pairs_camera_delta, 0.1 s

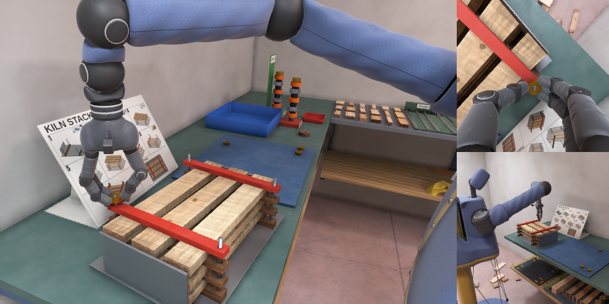R -248 91 678, -5 92 39, -97 5 -24, 16, tips 0 -19 176, 15 19 178, -15 20 178. Base. Camera 1372, 5 -92 -39

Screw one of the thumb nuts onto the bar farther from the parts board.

position x=-1 y=+1 z=-2 rotation rx=-1.0 ry=+19.3 rz=+8.1 grip=-15 thumb thumb_x=+0 thumb_y=+8 thumb_z=-3 index index_x=+0 index_y=-7 index_z=-2 middle middle_x=+0 middle_y=-7 middle_z=-2 | base forward=+0 left=+0 turn_left=+0.0
